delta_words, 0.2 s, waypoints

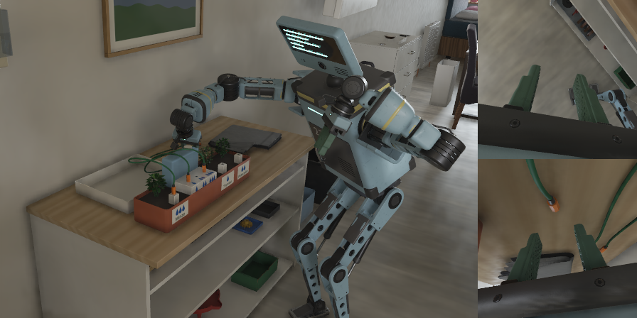R -159 833 1989, 16 84 52, -96 0 29, 42. L 280 566 1420, -37 93 -2, -8 -1 100, 43. Base. Camera 905, 2 40 92, 100 -5 0

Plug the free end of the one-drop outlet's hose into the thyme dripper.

R right 1 down 14 away 1 tipaway 1 close 12 L right 0 B500500500
